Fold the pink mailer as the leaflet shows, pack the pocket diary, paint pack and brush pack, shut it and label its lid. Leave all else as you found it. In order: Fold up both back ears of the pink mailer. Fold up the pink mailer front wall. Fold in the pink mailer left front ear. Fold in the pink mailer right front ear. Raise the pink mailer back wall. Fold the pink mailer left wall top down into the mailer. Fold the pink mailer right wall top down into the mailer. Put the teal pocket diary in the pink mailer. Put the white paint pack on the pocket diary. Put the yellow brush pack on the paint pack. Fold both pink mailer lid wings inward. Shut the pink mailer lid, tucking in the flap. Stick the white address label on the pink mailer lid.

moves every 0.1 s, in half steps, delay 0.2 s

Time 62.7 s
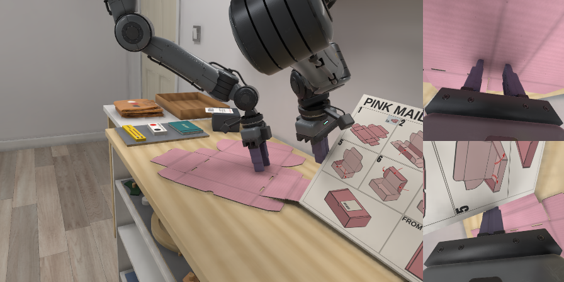C520 R576576427534593516426537444000e521499341 L547600466530594484548500588040e449508473

hold
hold
R494502497 L476530496
R492502499500502500513 L482524496
R483502511 L490514497
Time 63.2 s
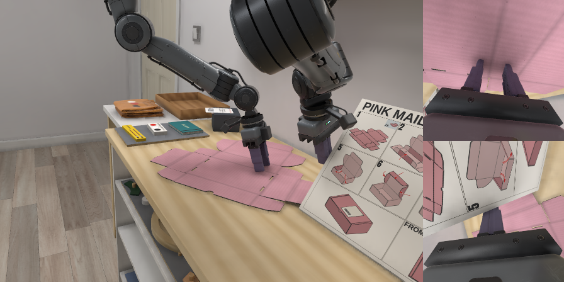C520 R577575425535592515426537444000e521499340 L547600466530594484548499588040e449508474

R472504522 L496504496
R466506527500502504500 L498496496
R464510527501506508500 L498486498500502502473
R472514522505512512500 L496472502
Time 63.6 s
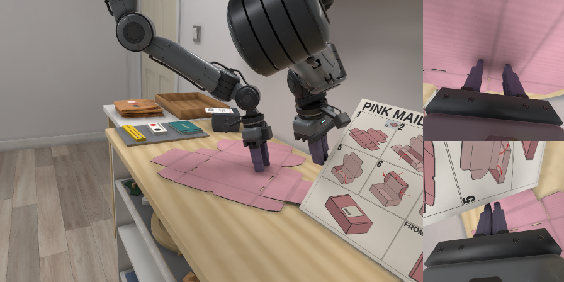C520 R574575428535592515425537445013e521499341 L547600466528595485548500588040e451507474

R479516516507518517500 L486468505
R477520512504520520500 L461478505502502500500
R475522512504520520500 L437492509502506502500
R473522514506520521500 L419500511502508504500
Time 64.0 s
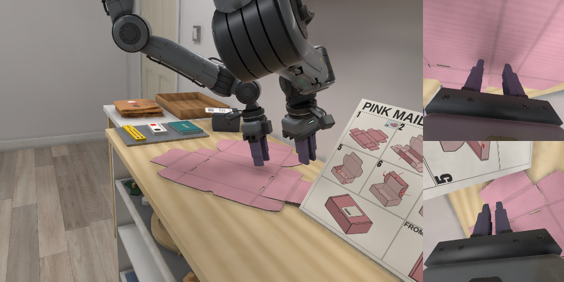C520 R568578432528595515418532453013e516503347 L545595466527595485548500587032e447509473

R475522514506520521500 L410500514504508504500e420510495
R477520514506520521500 L404502514504508504500
R477520514506520521500 L402502514502508504500
R477520512506520521500 L402502514501508506500
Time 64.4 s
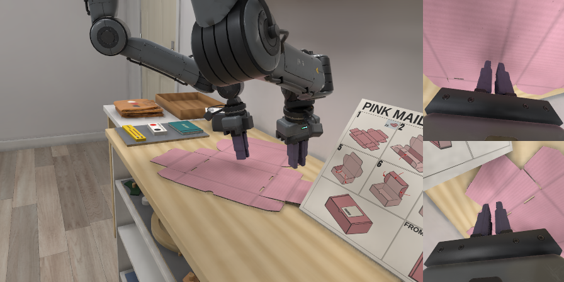C520 R562583435515598516407519467013e510506355 L529593468524596486553499585013e431511473

R479520510504520520500 L404502514503508506500
R483526509505516516500 L411502512504508504500
R485534509503512510500 L417504513502506504500
R490540505501506506500 L431510510502506504500
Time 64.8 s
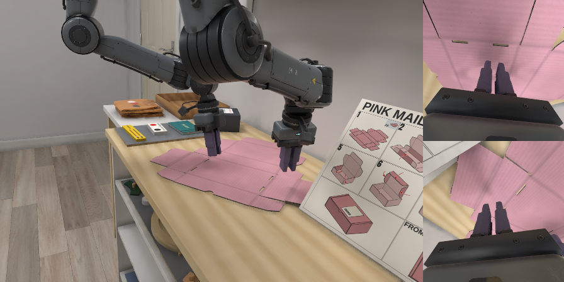C520 R557587438502598519402505483013e506508362 L507593471519597486558500581013e413511473

R496540502 L449516506
R502534500 L474524504
R502526500 L490526501500502500500
R500518500 L500522500
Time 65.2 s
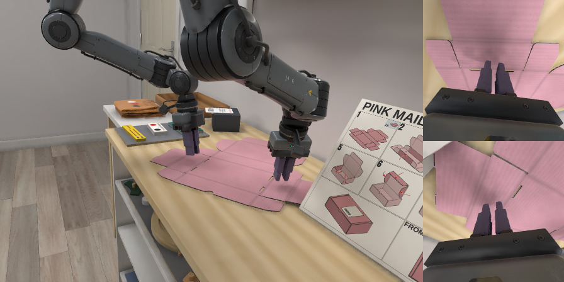C520 R554595439497598520401499488013e507507365 L492595474517598487561500579013e401508475

R500512500 L502514500
R500510498 L498508500
R498508498 L498506500
R496508498 L498506498
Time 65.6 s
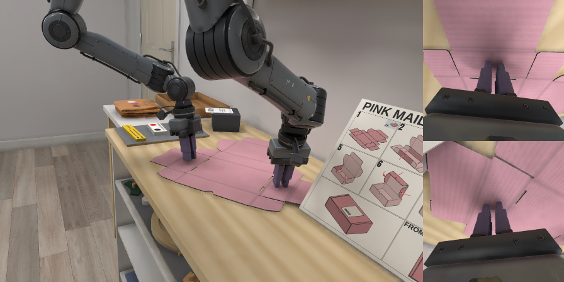C520 R555600439497598521401500488013e508507366 L491600474517598487562500579013e401508476

R494508496 L498504498
R494510496 L498506498
R492510495 L496506500
R488512499 L494506503
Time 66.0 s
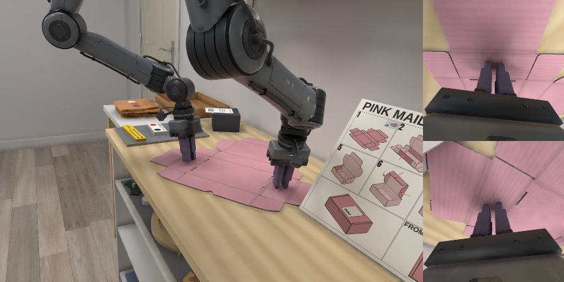C520 R555600439498598521401500488013e508507366 L490600474516598487562500579013e401508477

R484512505500502502500 L491506511
R477510512500504502500 L486506523500502500500
R470510520 L479506532500504502500
R466512525500502502500 L475508536502504502500
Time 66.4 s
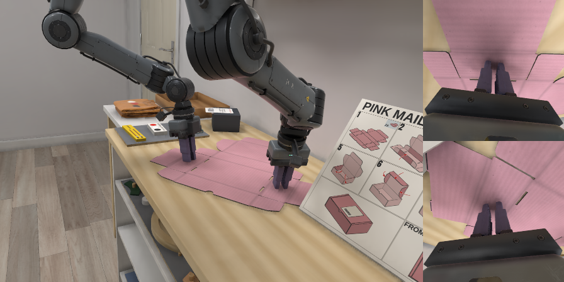C520 R555600439498598520401501488013e508507366 L490600474517598487562500578013e401508477

R468512525502504502500 L477508534502504500500
R468510523502504502500 L477508534
R468510521502504502500 L477508534500504502500e498500504
R467512511502506502500 L478508526500506502500
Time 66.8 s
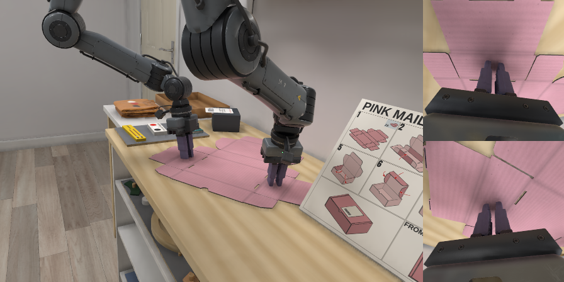C520 R551600443499598520400500491012e506508368 L488600480517598486564500576013e399508479

R468512497502508500500 L479508516502508502500
R461512483502510502500 L477508510502510502500
R454512472500512502500 L474508504502512502500
R451512464500514502500 L474508498500514502500
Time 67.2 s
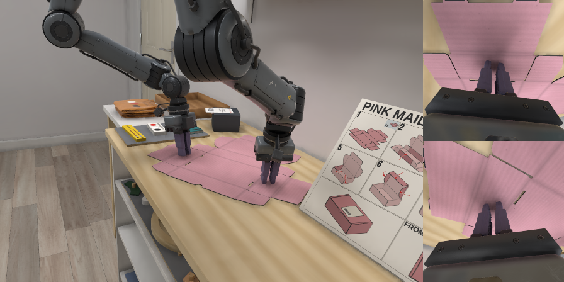C520 R547600445500598520400501496012e502509367 L485600484516598485568500574013e399507480

R450512456498516502500e449508458 L476508494500516502500
R446512447498518502500 L481510490500518502500
R447512443498520502500 L483508487500520502500
R447512439498522502500 L488508481500522502500
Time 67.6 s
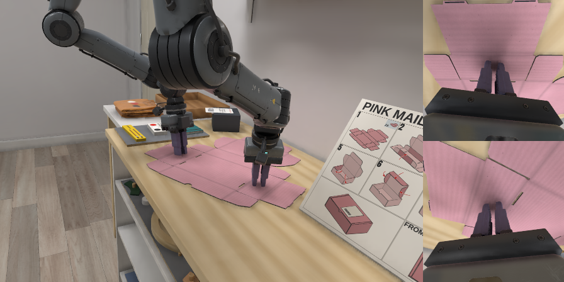C520 R539600440502598521400501506012e494511359 L482600485515598484575499566013e397507482

R447510437498522502500 L492508479500524502500
R449510435498522504500 L500506478498524500500
R453510438498522502500 L506506478498522500500
R461510442498522502500 L514506479498522500500
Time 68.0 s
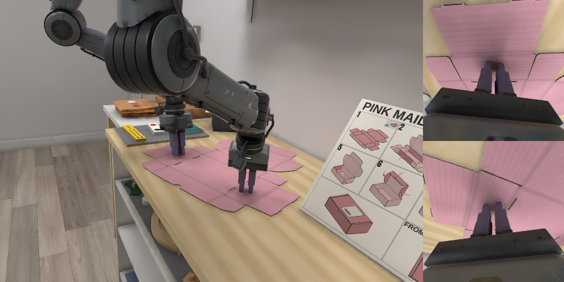C520 R530600429506598521402501522012e483511347 L481600483511598483584499554013e398506485

R467510445498522502500 L520506478498522500500
R474510450498520502500 L522506480498520500500
R480510454496516502500 L524506480498516500500
R485508461496514502500 L522506482498514500500
